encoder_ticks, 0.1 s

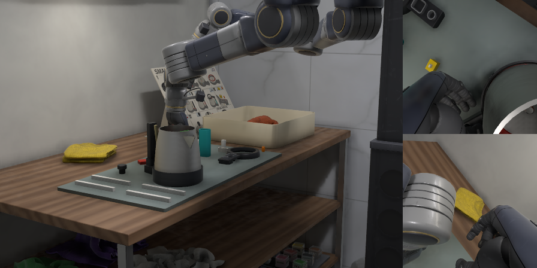R joints 39 79 -75 86 65 -69 22, 586 -139 252, 0 1 -100, 92 39 0, 19, tips 15 23 125, 15 71 125, 6 44 74, -10 40 66, -21 39 59. L joints -13 72 -86 33 74 -77 -55, 546 -19 55, 15 61 -78, 16 76 63, 26, tips 15 -25 125, 21 -66 125, 4 -66 126, -12 -67 121, -28 -69 109. Torso joints 673. Base. Camera -446 1311 456, 54 -82 -20, -83 -55 -1
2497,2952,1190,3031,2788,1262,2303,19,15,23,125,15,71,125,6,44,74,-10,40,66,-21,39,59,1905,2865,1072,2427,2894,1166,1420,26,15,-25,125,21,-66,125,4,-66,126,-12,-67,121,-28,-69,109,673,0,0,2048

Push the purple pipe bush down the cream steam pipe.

2492,2954,1191,3024,2789,1261,2302,19,15,23,125,15,70,125,7,43,73,-10,40,66,-21,39,60,1918,2860,1078,2426,2898,1168,1405,14,16,-38,122,21,-66,125,4,-66,126,-12,-67,121,-28,-69,109,672,0,0,2048
